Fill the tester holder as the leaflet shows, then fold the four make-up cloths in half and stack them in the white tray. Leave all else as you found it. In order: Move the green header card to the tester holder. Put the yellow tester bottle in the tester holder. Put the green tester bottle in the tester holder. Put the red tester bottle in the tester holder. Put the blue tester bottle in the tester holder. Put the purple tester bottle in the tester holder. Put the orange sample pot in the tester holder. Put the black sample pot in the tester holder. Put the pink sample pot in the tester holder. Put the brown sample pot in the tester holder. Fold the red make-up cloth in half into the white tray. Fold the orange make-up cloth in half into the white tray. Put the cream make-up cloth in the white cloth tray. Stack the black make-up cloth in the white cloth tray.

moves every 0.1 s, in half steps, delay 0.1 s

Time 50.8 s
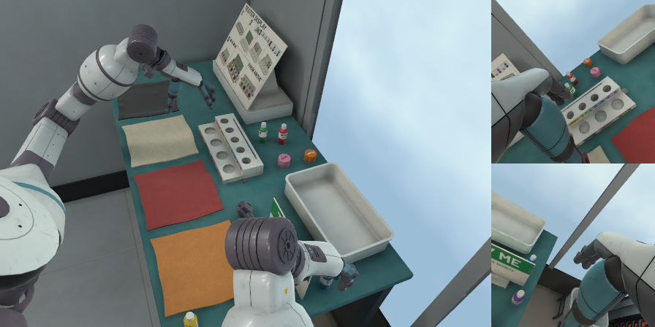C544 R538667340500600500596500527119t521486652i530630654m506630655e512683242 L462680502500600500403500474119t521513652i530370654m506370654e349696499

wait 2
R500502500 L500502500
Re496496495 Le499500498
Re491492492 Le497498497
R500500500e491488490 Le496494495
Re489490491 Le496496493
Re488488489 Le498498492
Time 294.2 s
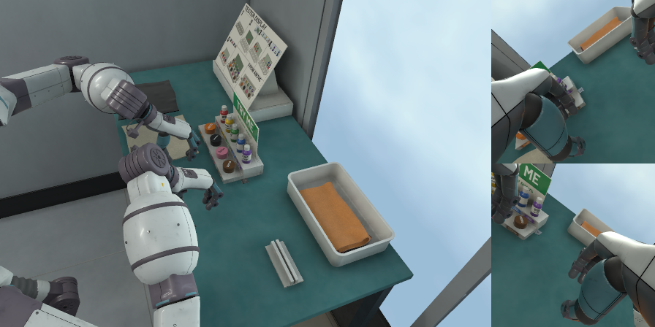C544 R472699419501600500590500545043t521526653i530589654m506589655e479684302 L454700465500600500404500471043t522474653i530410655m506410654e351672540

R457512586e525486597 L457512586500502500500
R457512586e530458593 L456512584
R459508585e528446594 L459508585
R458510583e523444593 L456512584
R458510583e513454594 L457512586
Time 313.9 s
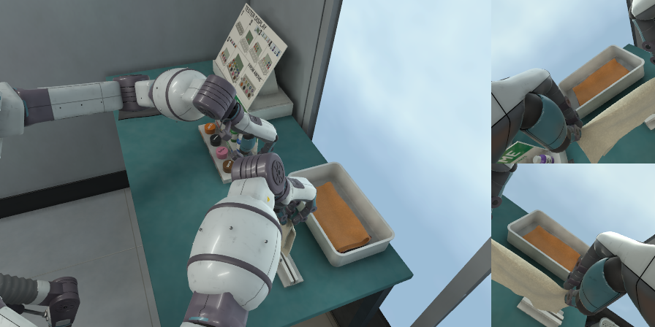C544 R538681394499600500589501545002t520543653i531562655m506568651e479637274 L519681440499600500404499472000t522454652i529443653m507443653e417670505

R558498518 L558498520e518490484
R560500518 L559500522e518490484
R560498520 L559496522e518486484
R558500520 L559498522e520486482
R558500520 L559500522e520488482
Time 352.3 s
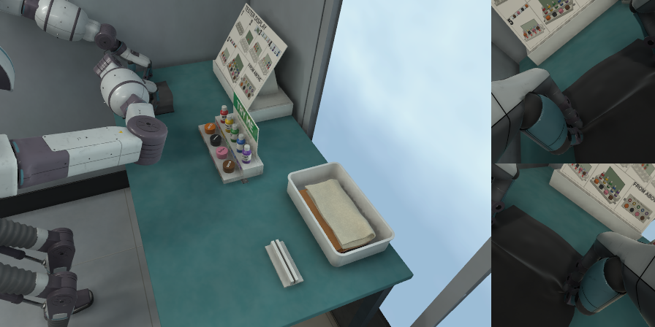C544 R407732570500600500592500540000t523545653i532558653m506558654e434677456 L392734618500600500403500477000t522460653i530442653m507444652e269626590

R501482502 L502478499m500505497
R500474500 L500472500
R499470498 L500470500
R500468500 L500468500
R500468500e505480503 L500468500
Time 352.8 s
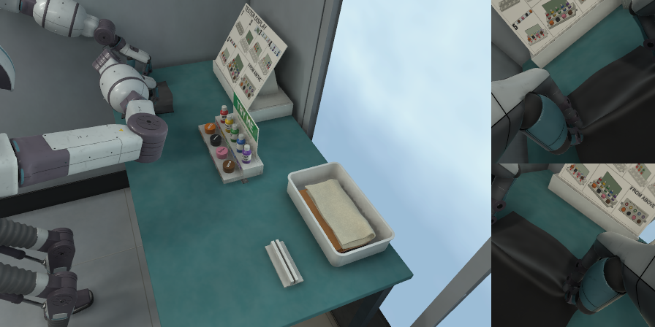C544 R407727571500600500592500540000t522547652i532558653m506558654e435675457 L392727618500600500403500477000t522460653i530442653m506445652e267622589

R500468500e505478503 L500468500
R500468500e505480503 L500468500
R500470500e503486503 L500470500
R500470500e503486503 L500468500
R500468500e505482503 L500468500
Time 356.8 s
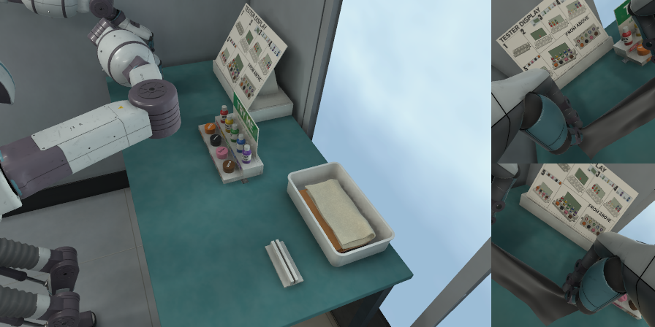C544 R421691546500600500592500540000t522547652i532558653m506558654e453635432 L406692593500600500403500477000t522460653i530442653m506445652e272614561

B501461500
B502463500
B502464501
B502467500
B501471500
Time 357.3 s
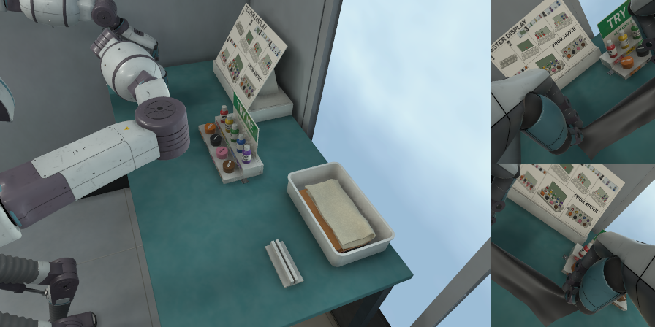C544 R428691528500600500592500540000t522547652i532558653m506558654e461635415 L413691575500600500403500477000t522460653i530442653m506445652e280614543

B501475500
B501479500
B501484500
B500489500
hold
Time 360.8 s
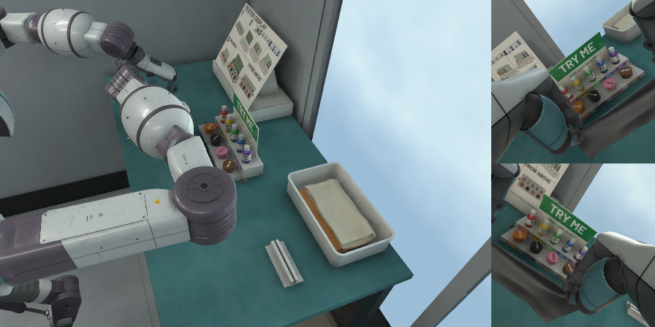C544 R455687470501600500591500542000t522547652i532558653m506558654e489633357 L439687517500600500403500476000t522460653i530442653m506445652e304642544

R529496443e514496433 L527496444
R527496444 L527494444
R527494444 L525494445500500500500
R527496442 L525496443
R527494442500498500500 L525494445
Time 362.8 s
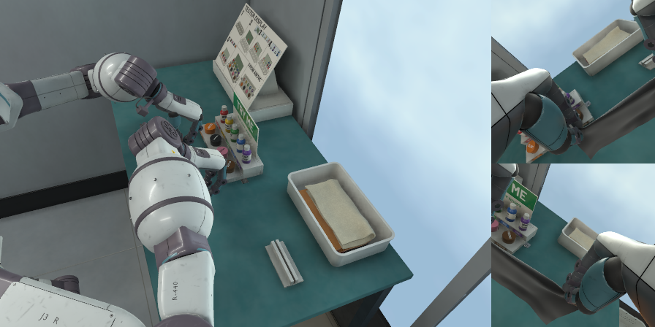C544 R485682411500600500590500544000t522547652i532558653m506558654e484633286 L467682458499600500404499473000t522460653i530442653m506445652e377680531

R537496449e473496437 L535494448e562470486
R540494451 L536494452e559470482
R543494454 L539494455e556466483
R546494457500498500500 L544494458e555466482
R549496460 L547494461e553478476
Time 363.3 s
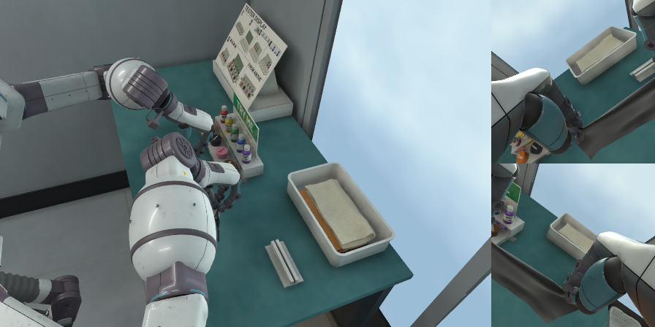C544 R494680400500600500590500544000t522547652i532558653m506558654e478633271 L476681447499600500404499472000t522460653i530442653m506445652e393672527

R552496464 L550494464e552492470
R555494469 L554494469499498498500
R557494475 L555494475
R559494480 L557496481
R560496484 L561496486
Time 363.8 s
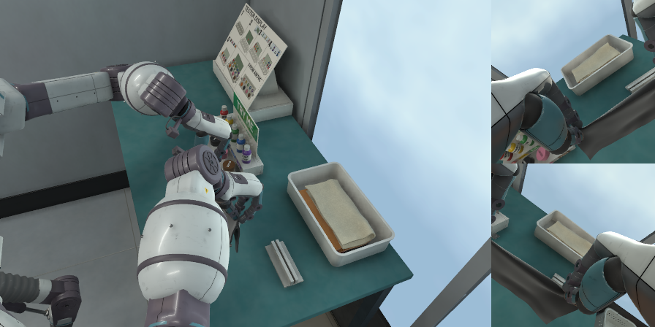C544 R507679392500600500589500545000t522547652i532558653m506558654e474634264 L489679438500600500404500471000t522460653i530442653m506445652e406670518

R562496490 L562496492
R563496496 L562494498
R563496502e508494512 L561496503e524486482
R561496507 L561496509
R559496510 L562496513
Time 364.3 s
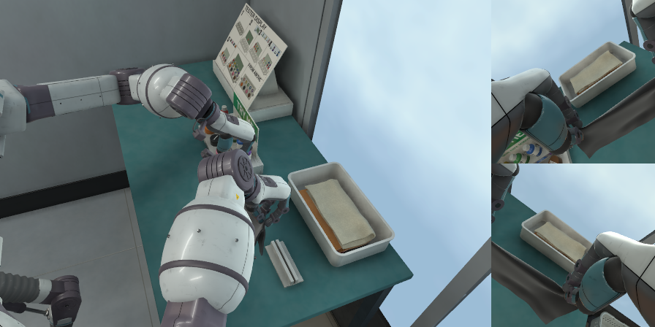C544 R523678391500600500589500545000t522547652i532558653m506558654e475633267 L505678437499600500404499471000t522460653i530442653m506445652e414668512

R560498513 L561498515
R561498515 L560498518
R560498518e518498534 L560498520
R560498518e518496534 L559498522
R558496520e518494534 L559498524e516486489
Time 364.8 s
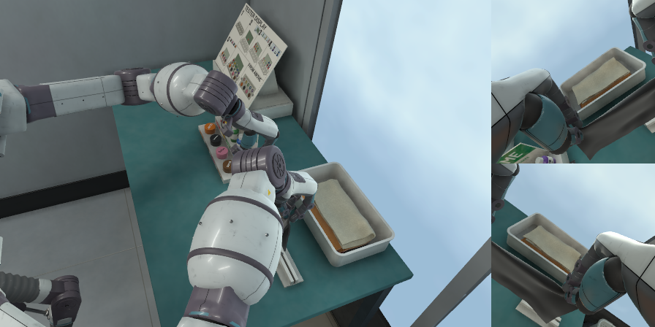C544 R538677395500600500589501545000t522547652i532558653m506558654e479634274 L520678440499600500404499471000t522460653i530442653m506445652e419666508

R558496520 L559496524
R560494520 L559494522
R560500518 L557500523
R560496520 L561496522
R558496520e516494541 L561496524e523498472
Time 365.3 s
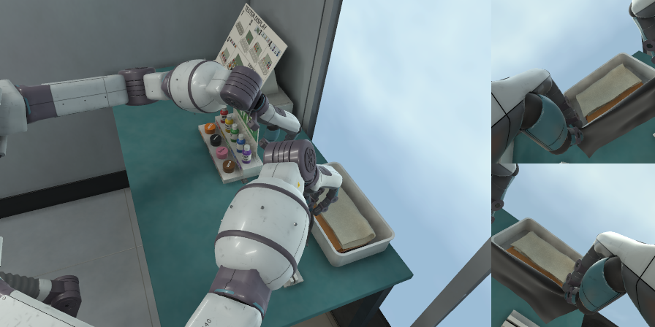C544 R554676400500600500589500545000t522547652i532558653m506558654e484634284 L535677446499600500404499471000t522460653i530442653m506445652e425662503

R558498520 L559498524
R558498520 L557500523
R560500520 L559500522
R560504518 L559504522
R558510518e513502544 L559508522
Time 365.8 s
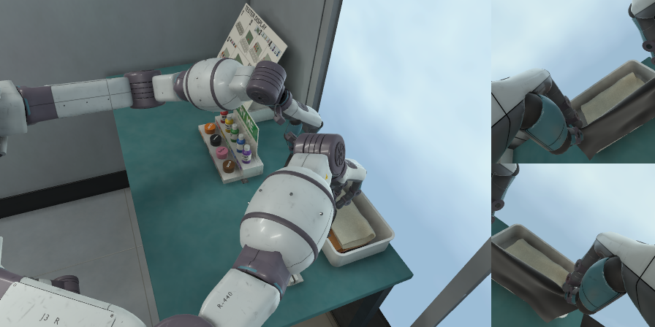C544 R569676405499600500589501545000t522547652i532558653m506558654e488634295 L550676451499600500404499471000t522460653i530442653m506445652e431660495

R553514518e514500546 L552512522
R546512515 L546514520
R535512513 L536512516
R525510507 L527510513
R514506504
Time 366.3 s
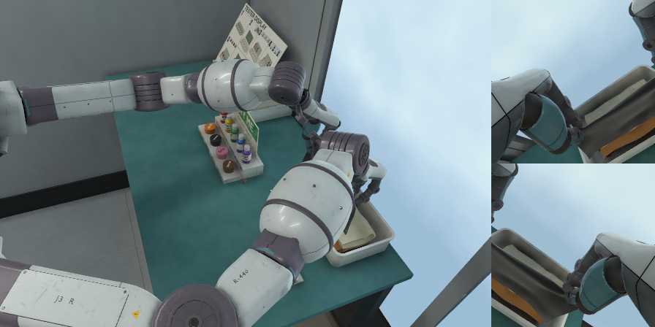C544 R581679409499600500589500545000t522547652i532558653m506558654e490635305 L562679455499600500404499471000t522460653i530442653m506445652e435658489

L504502505
hold
L499500502500502500500
hold
hold
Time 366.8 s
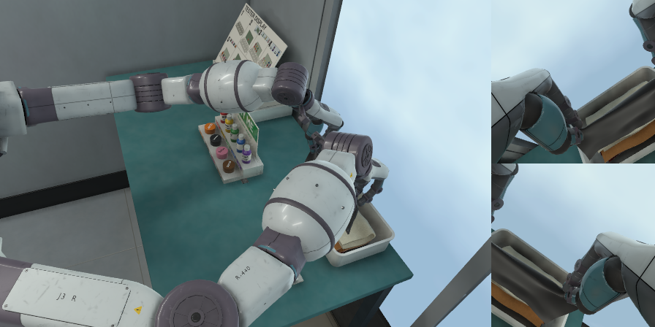C544 R582679410500600500589500545000t522547652i532558653m506558654e490635305 L563679455500600500404500472000t522460653i530442653m506445652e435658489

hold
L501500502
hold
hold
hold
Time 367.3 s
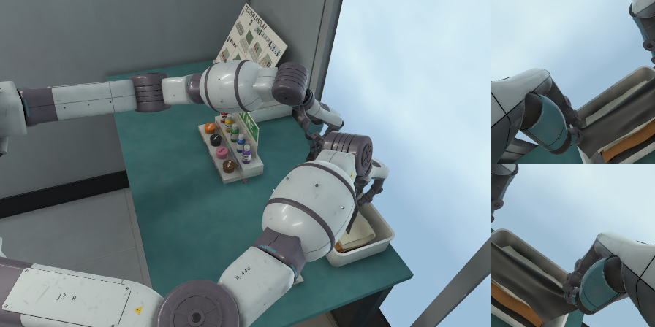C544 R582679410500600500589500545000t522547652i532558653m506558654e490635305 L564680455500600500404500472000t522460653i530442653m506445652e435658489

hold
hold
hold
hold
hold
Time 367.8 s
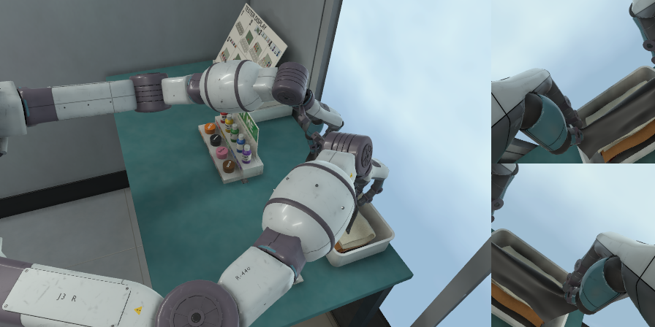C544 R582679410500600500589500545000t522547652i532558653m506558654e490635305 L564680455500600500404500472000t522460653i530442653m506445652e435658489

hold
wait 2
R500504500 L498504501
R498510499 L498510501
R498516499 L498516499
R497520497 L498522499
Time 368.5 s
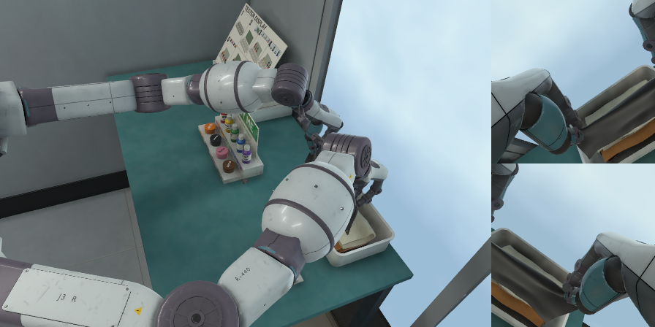C544 R581681410500600500589500545000t522547652i532558653m506558654e490636305 L563681455500600500404500472000t522460653i530442653m506445652e435659489

R497526497 L496526499
R497528497 L496528499
R497530497498502501500 L496526499500498500500e493510506
R497528497 L495528497
R495528497 L493528498
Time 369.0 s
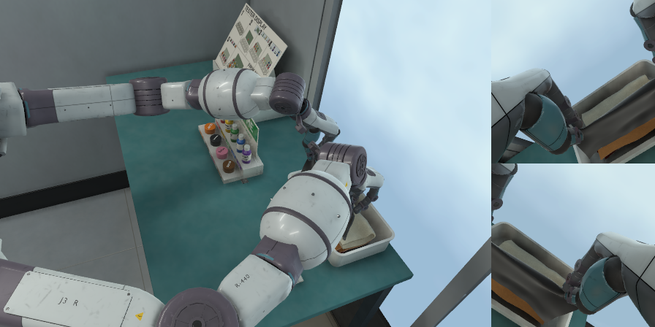C544 R581688409500600500590500544000t522547652i532558653m506558654e490639304 L562688455500600500404500471000t522460653i530442653m506445652e433663490

R495528497e498506492 L493530498
R497530497 L498528499
R499528498 L500528500
R502528499 L503528503
R504528501 L506530505
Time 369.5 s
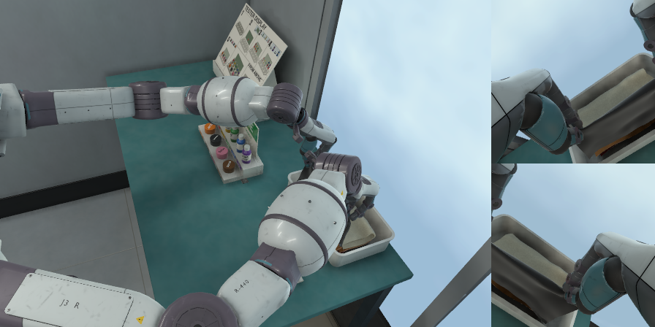C544 R580695408500600500590500544000t522547652i532558653m506558654e489642303 L562695454500600500404500471000t522460653i530442653m506445652e432667490

R507528504 L508528506
R512526505 L512524505
R516524506 L517520508
R520520504 L519518509
R523518506 L521516508
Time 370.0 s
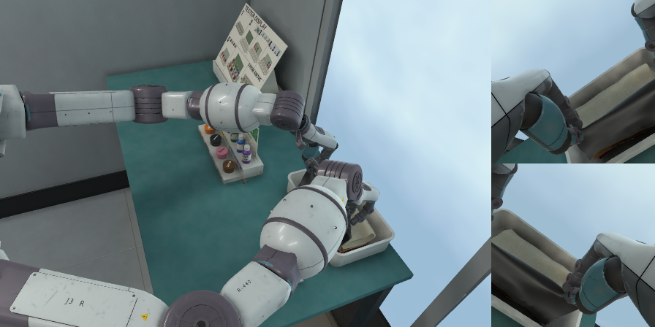C544 R583701410500600499590501544000t522547652i532558653m506558654e490645306 L565702456500600499404500471000t522460653i530442653m506445652e433669488

R523514508 L524514510502500499500
R524514510 L524514512
R524512510e503500524 L524514510
R524514510 L522514510
R525514507 L522514510
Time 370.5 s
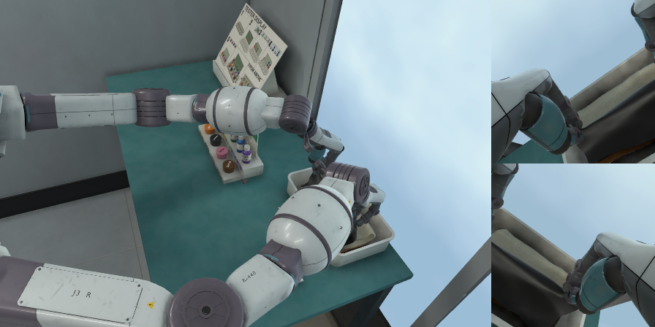C544 R589705412500600500590501544000t522547652i532558653m506558654e491646313 L571706458500600500404500471000t522460653i530442653m506445652e436668483

R523516508 L522516510
R523516508 L522516510
R521518506 L522518510e510490485
R521520506 L521518508
R521520506 L519518509
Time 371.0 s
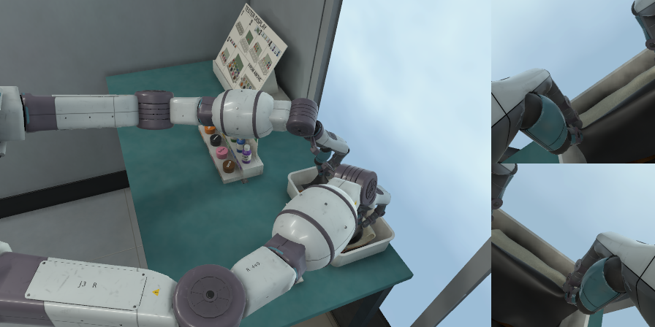C544 R594709414500600499590501544000t522547652i532558653m506558654e491649320 L577710460500600500404500471000t522460653i530442653m506445652e439666478

R521520506 L517520509
R519520507 L517520509
R519520507 L517522509
R518520505 L517520509
R516518506 L515518508
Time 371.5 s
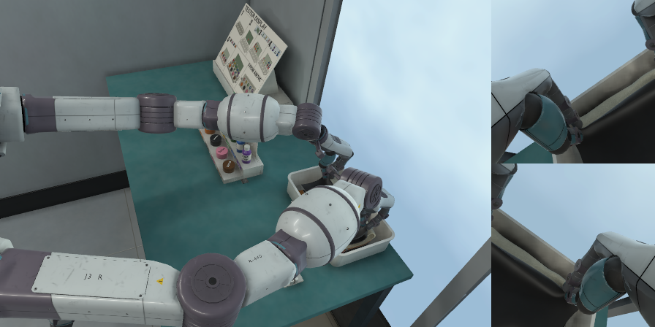C544 R599714416499600500590501544000t522547652i532558653m506558654e491652327 L581715462500600500404500471000t522460653i530442653m506445652e442666472

R513514502 L512512505
R509510502 L509508503
L505504503
hold
hold
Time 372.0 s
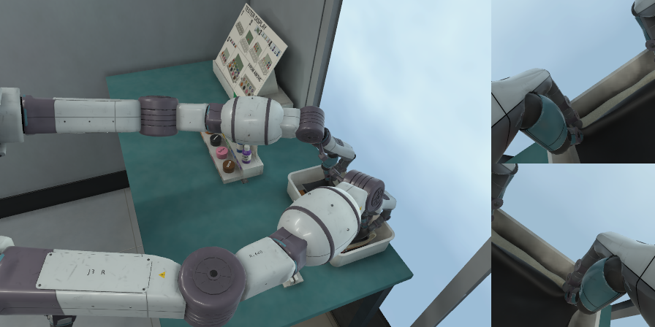C544 R601717417500600500590500544000t522547652i532558653m506558654e491653330 L583717463500600500404500471000t522460653i530442653m506445652e443665469

L501498502
R502500499
R504500501 L502498501
R506500500 L505500503
R509498502 L507500504500502500500
R509498503500498500500 L509500503
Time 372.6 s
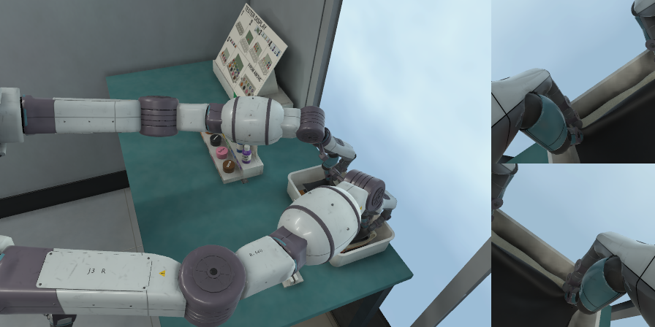C544 R602717417500600500590500544000t522547652i532558653m506558654e491653332 L584718463500600500404500471000t522460653i530442653m506445652e444664468

R510498505 L509498503
R510500505 L509498503
R509500503 L507500504
R507498502 L505500503
R504498501 L502500501
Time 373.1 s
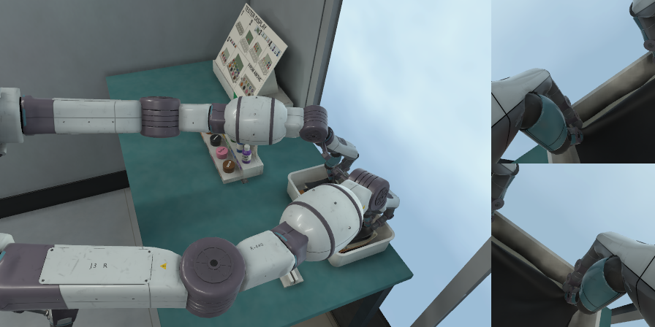C544 R604717418500600500589500545000t522547652i532558653m506558654e491653336 L586718464500600500404500471000t522460653i530442653m506445652e446662464

hold
L501500502
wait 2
R500498500t503523491 L500496500t503471490m501504498
R498494499t502515494i497492496m501500497 L498492501t502478493i499508496m500497500
R498490499t500500499i498508500m500513500 L498490501t501493498i500491501m500485502
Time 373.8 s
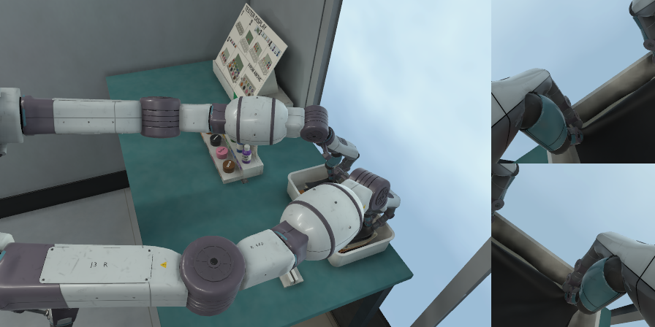C544 R604717418500600500589500545000t522547652i532558653m506558654e491653336 L586717464500600500404500471000t522460653i530442653m506444652e446662464

R498490499t500490501i499520501m500517500 L496492501t500503500i500482502m500483502
Rt501487502i500519502m500516501 Lt500506501i501480501m500479502
Ri500515501m500512501 L499498498t500509501i501483499
Rt500495501 Lt500504500i500493499
Lt500501500i500499500m500498500
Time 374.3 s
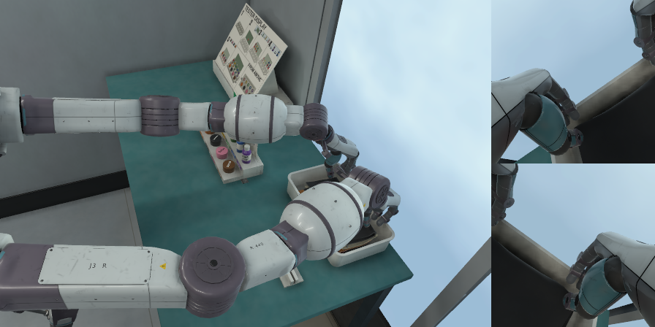C544 R604715418500600500589500545022t522536653i530579655m506579654e491653335 L586716464500600500404500471024t521464653i530419654m506420654e446662465

hold
hold
Li500501500
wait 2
R500494500 L500494500
R500486500 L500486500
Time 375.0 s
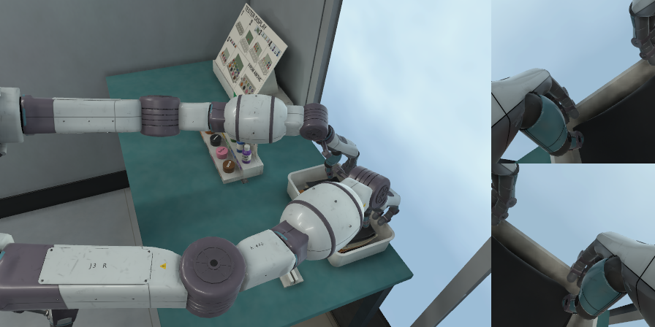C544 R604715418500600500589500545024t522535653i530580655m506581654e491652335 L586716464500600500404500471024t521464653i530420655m506419654e446662465

R499474498e502482493 L500476500
R498470499e501478489 L498470499
R498464499 L496464499
R496462499 L495460497
R493458496 L491460497
